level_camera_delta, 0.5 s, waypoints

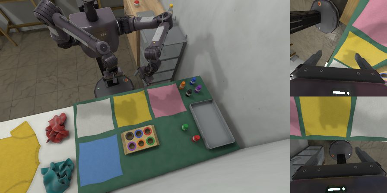R -175 828 540, 0 100 0, -93 0 -37, 110. L -9 855 568, -42 91 2, 53 26 -81, 110. Base. Camera 996, 3 89 46, 100 -3 0

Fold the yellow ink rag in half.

R500500500500500500500 L578435486496508450500
